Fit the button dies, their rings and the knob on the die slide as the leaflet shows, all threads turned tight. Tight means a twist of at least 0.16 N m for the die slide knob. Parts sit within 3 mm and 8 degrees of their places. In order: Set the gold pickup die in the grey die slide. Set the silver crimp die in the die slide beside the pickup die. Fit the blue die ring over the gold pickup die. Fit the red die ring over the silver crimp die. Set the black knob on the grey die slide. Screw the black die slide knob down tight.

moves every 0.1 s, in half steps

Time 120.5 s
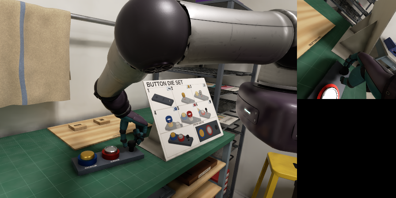C513 R492580417500600501574500567036t515521624i524572625m507573626r490541566l478540559e503495320

Rt500512500i500488500m499487500
Rt500512500i500488500m500488500
Rt500502499i499499499m500499499
Rt502514495i498495497m500496496r500500498l500501498
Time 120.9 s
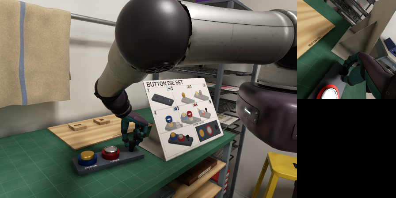C513 R492580417500600501574499567025t515526625i524567626m506566626r490540566l479539560e503495320

Rt503526489i497490495m499490493r500500497l501500497
Rt503530488i498485495m499486493
Rt504530488i498482494m499483493r500500497l501500497
Rr500500497
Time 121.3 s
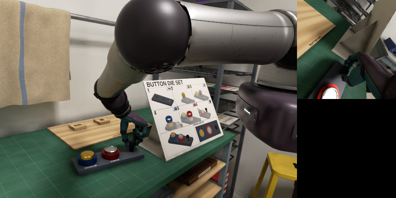C513 R492580417500600501574499567022t515529623i525567625m505566625r490540563l479539556e503495319

R503498502l500500498
Ri497483495m500485494r500500497l500500498
hold
Rr500500497l500501498
hold
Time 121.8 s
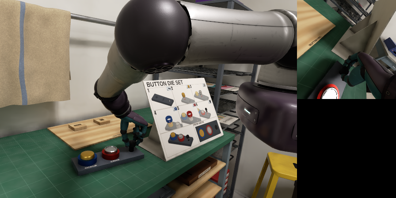C513 R492580417500600501574499567022t515529624i525566625m505566625r491540559l479540553e503495319

R502500504497512501500
R502500504497524501500r500501499l500501499
R502500504497542501500
R502500504497556501500
